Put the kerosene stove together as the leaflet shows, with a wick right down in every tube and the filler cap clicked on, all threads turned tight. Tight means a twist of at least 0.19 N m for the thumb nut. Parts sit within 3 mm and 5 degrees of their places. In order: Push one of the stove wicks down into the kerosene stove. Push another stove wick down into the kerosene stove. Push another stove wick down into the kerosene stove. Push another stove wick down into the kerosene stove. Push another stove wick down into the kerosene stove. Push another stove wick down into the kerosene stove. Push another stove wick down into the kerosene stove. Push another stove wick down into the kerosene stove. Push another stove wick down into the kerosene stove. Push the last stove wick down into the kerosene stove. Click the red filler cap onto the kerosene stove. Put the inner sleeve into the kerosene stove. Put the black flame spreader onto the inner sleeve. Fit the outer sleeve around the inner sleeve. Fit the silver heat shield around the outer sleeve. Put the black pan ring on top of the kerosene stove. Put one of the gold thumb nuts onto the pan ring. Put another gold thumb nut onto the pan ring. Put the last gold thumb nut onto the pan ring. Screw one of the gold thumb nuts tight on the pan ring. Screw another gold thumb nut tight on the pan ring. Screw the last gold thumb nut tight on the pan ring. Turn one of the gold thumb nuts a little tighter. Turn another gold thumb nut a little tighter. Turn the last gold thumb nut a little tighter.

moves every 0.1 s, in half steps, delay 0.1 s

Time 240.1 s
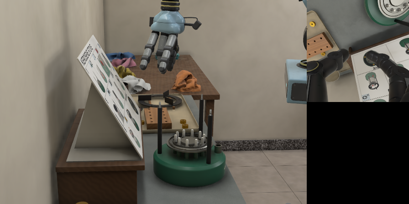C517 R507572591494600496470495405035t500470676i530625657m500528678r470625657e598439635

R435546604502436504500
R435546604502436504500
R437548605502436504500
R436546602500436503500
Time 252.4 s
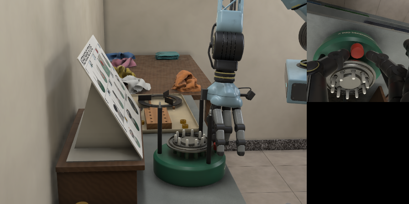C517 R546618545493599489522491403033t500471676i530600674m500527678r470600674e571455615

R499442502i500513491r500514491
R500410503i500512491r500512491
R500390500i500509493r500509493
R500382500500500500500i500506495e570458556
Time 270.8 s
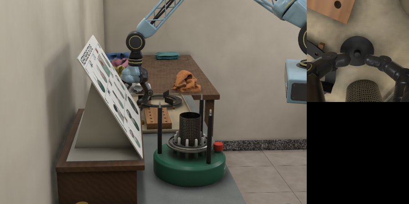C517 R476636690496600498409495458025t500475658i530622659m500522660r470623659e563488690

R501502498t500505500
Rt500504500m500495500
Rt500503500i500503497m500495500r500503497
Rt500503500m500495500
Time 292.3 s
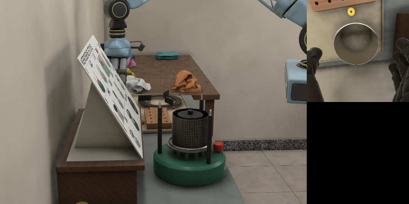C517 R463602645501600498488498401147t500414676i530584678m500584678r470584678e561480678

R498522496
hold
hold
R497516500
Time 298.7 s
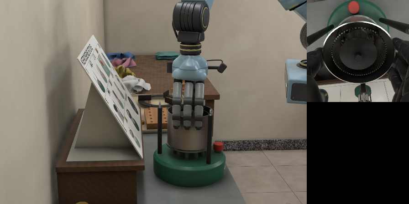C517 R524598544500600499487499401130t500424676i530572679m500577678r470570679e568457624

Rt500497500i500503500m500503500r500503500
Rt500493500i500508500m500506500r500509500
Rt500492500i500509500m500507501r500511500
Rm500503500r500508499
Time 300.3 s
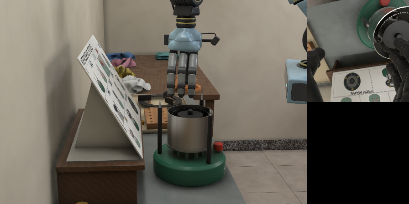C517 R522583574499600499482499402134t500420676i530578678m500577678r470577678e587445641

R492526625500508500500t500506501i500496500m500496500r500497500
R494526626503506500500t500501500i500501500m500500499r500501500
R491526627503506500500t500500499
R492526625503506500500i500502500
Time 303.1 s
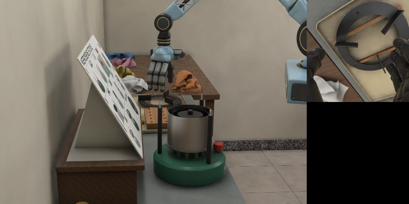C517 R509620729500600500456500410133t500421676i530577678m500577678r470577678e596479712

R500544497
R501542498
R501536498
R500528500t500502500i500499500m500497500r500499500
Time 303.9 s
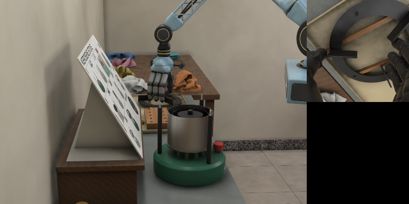C517 R509632728500600500456500410124t500425676i530573678m500572678r470573678e592484714

Rt500495500i500500499m500495500r500501500
Rt500503502i500496501m500497501r500497501
Rt500513502i500491501m500493501r500493501
Rt500522502i500487502m500490501r500488501
R500496500r500488501
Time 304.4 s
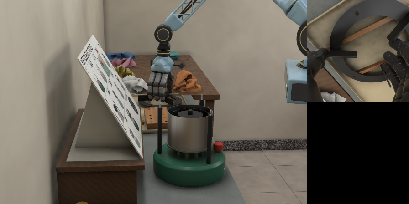C517 R509632728500600500456500410112t500428677i530569678m500563678r470569679e592484714

R500488497t500523500i500484500m500491500r500484500
R501468486500498500500i500482500m500493500r500483500
R503448467500494500500
R504440430500486500500t500521500e516452469
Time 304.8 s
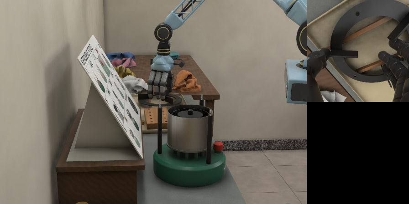C517 R509629727500600500457500410098t500431677i530569678m500552679r470569678e593482712

R504442400500480500500t500517501i500486501m500501500r500486501e513446460
R503446384500478500500t500513501i500488501m500504500r500488501e509446452
R506444381498478499500t500509501i500490501m500506500r500490501
R506444381498478499500t500506501i500492501m500506500r500492501
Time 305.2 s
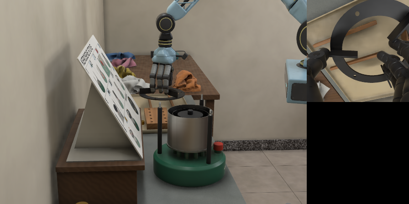C517 R510617708499600501469501405098t500430676i530569678m500551679r470569678e596471704

R505444382498478499500t500505501i500493501m500505500r500493501
R504446380498478499500t500506501i500492501r500492501
R506446381497478500500t500510501i500491501m500500499r500491501
R506446381497478500500t500514501i500490501m500497500r500490501e512466459
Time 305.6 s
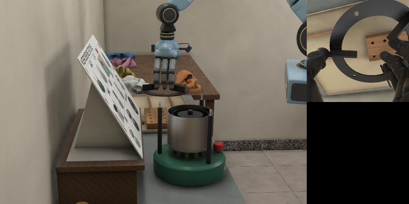C517 R511606683500600502485502401106t500428676i530568678m500558679r470568678e597460691

R505446382497478498500t500517501i500489501m500496500r500489501
R505446382497478498500
R503444381498476499500
R506444381498478499500t500514501
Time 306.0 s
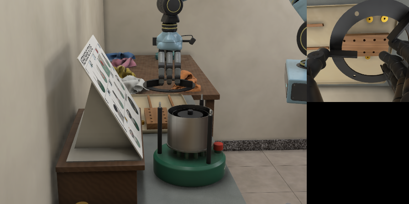C517 R513594658499600501501501400102t500429676i530568678m500555679r470568678e599452680

R505446382497478500500m500501500
R505446382496478499500t500513501
R506446381497478498500t500512501i500490501r500490501e497488468
R503446381498478499500m500501500e492490468
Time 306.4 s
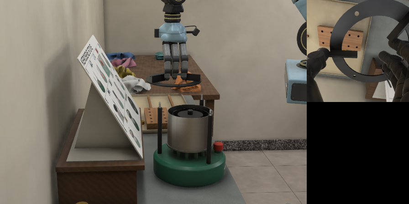C517 R515583632499600501518501402102t500429676i530568678m500554679r470568678e601446669

R503448381498478499500t500511501m500501500e488492466
R504456377498478499500
R505466375498480499500
R505480372497482500500
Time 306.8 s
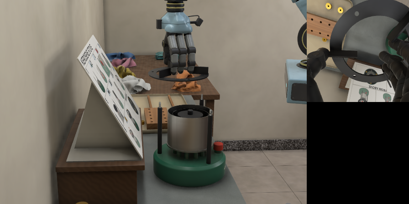C517 R516572603500600501536501407103t500429676i530568678m500555679r470568678e597444659

R507492372497484500500
R506504374498486499500
R504512377498486499500e433528459
R506520381497488500500e432532458
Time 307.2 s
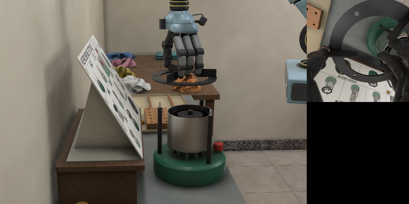C517 R518570579500600501545501411103t500429676i530568678m500555679r470568678e589446651

R506522384497488500500e435530450
R506528406497492500500e447528454
R503536440497494500500
R502526474
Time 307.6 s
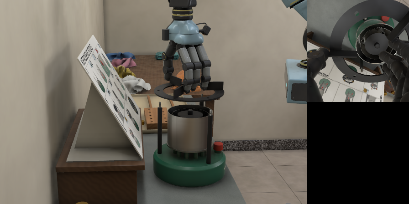C517 R519576555500600501552501415103t500429676i530568678m500555679r470568678e575453640

hold
hold
hold
hold
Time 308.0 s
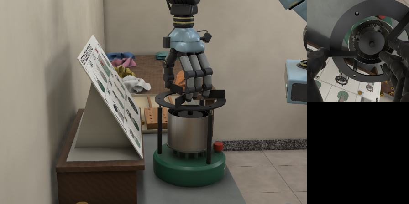C517 R519579552500600500553500415103t500429676i530568678m500555679r470568678e572455638

R500498500
hold
R503502500
R503504500
R503506500
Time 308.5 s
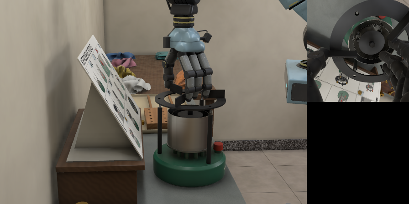C517 R519579552500600500553500415103t500429676i530568678m500555679r470568678e572455638

R502506501
R502506501
R500506500
R500510500
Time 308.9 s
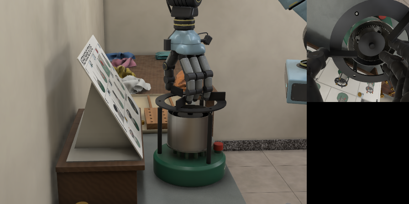C517 R520581552500600500553500415103t500429676i530568678m500555679r470568678e571455638

R499512502
R500512503
R502510501
R500510500
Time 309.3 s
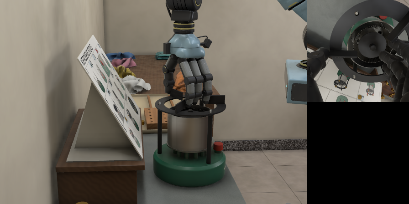C517 R520584552500600500553500415103t500429676i530568678m500555679r470568678e570456637

R500508500
hold
hold
Rt500507501i500494501r500494501
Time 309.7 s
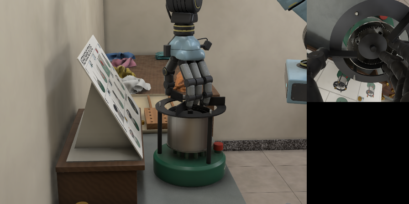C517 R520585552500600500553500415104t500428676i530568678m500555679r470569678e569457638

Rt500501500i500499500r500499500
Rt500499500i500501500r500501500
R500504500m500501500
Rt500499500i500501500m500502500r500501500
Rt500499500i500501500m500503500r500501500
Rt500496500i500504500m500505500r500504500
Rt500493500i500508500m500511500r500508500
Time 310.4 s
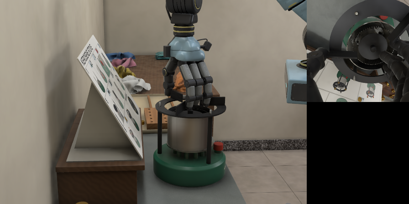C517 R520586552500600500553500415107t500427676i530570678m500557679r470571678e569457637

Rt500495500m500515500
Rt500499500i500503500m500514499r500503500
hold
Ri500498500r500498500
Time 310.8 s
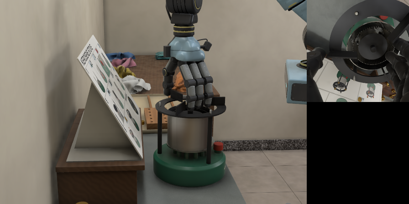C517 R520586552500600500553500415127t500421676i530577678m500571679r470578678e569457637

R500492500r500498500
R500472500r500498500
R502456501
R502450501
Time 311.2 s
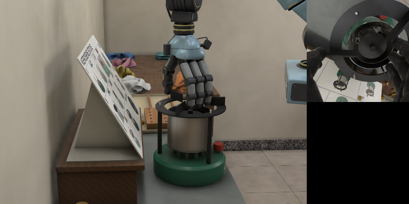C517 R520583552500600500553500415129t500422676i530575678m500575678r470576678e570456638

R500458500
R498478499
R499494502
hold
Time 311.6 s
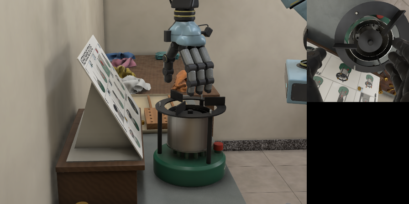C517 R520575552500600500553500415129t500422676i530575678m500575678r470575678e575453639

hold
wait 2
Rt500499501i500505499m500502501r500505499
Rt500494501i500521496m500507501r500521496
Rt500489501i500533490m500511501r500533490
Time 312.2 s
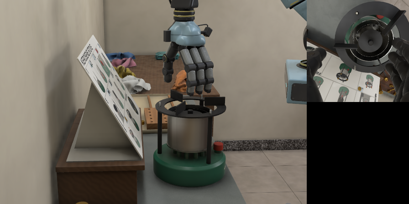C517 R520575552500600500553500415130t500422676i530576678m500576678r470576678e574453639

Rt500489500i500538483m500512499r500539483
Rt500494500i500526485m500508499
Rt500495499i500515490r500514490
Ri500507495r500507494
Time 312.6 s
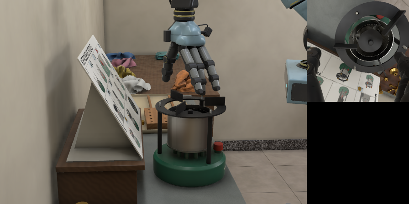C517 R520575552500600500553500415152t500411677i530616663m500589678r470617663e574453639

Ri500505497
R502498501t500501500i500503498m500498500
R509490517t500505500m500494500
R521478539t500509500m500492500
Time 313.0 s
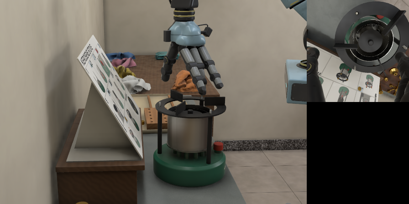C517 R520575552500600500553500415152t500408676i530625657m500590678r470624658e575453639

R534480561t500510500m500490500
R540492576498498499500t500510500m500490500e560472546
R541504584t500509500m500490500e559476551
R536520598t500507500m500490500e562474537
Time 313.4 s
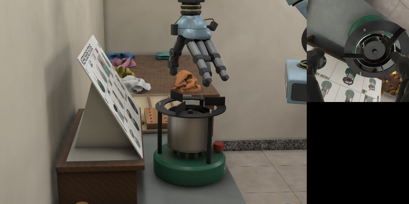C517 R527572566500600499554499416132t500421676i530625657m500576678r470624657e589445648

R530534606500500497500t500506499m500489500e561474522
R516552608t500506499m500489500e536490528
R501566607500500497500t500507499m500488500e506508542
R494572606498498499500t500508500m500489500
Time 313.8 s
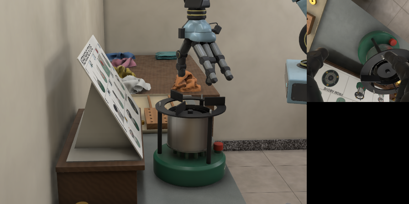C517 R532579585500600499554499416114t500427676i530625657m500565678r470624657e597442653

R494574604t500508500m500488500
R495574602500500500500t500509500m500489500
R493574601t500509500m500488494
R492572602500500500500t500509500m500488489
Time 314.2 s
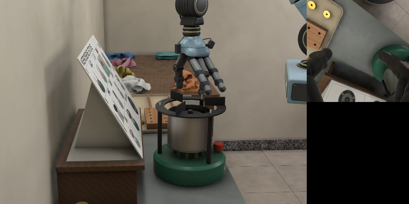C517 R530595608502600497555497417092t500436676i530625657m500551678r470624657e594447664

R494574604500500500500t500509500m500489485
R494574604500498500500t500509500m500490488
R494574604t500509498m500491493
R493574601500500500500t500510493m500497497e483548562
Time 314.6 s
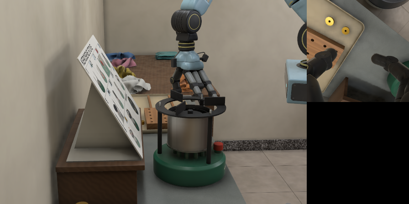C517 R528611630503600496556495417066t500446676i530625657m500535663r470624657e589456677

R494572596500500500500t500511488m500498499e482550562
R492566572t500511484m500497499e477544543
R497556540t500511488m500497500e474534521
R499534514t500510493
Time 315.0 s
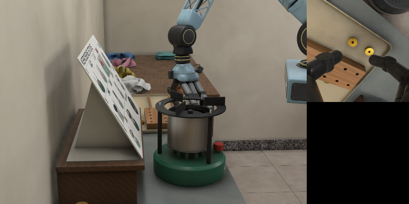C517 R527626649503600495556494417048t500460665i530625657m500531660r470624657e585466690

Rt500502502m500497499
Rt500500503i500497502m500490496r500495504
R498498499t500496500i500500499m500500501r500501499
Rt500500498i500501499m500502501
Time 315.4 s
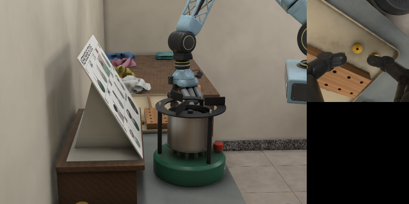C517 R527631651503600496556495417036t500466660i530624658m500526659r470623658e583469691

Rt500502498m500505502
R500512500r500501499
R503534500t500503499
R502546497t500503500
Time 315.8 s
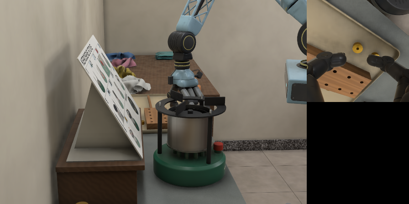C517 R527632651503600496556495417037t500467658i530625657m500528660r470625657e580471691

R501544498
R500530500t500504500m500496500
R502514501t500505500m500495500
Rm500495500
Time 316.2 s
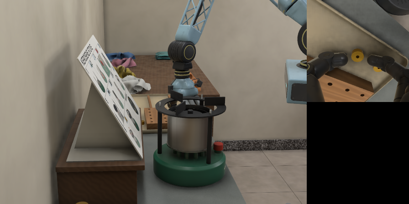C517 R527641651503600496556495417033t500470658i530625657m500526660r470624657e575474690

Rt500504500m500495500
Rt500503500m500495500
Rt500503500m500495500
Rt500504500m500495500
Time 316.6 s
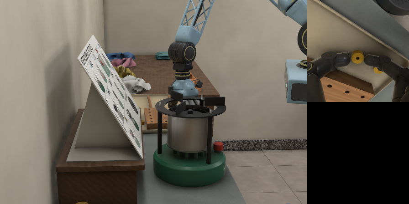C517 R527641651503600496556495417023t500474658i530625657m500521660r470624657e575474690

Rt500504500m500495500
Rt500500499m500498499
Rt500501498i500496503m500496497r500496504
Rt500502497i500493506m500494496r500493506
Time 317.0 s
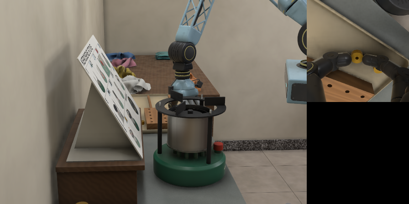C517 R527641651503600496556495417019t500476659i530625657m500518661r470624657e576474690

Rt500503498i500493506m500495497r500493506
R500496500t500504498i500492506m500494498r500492506
R500492500t500503499i500492506m500496499r500492506
R500488500i500492506r500492506
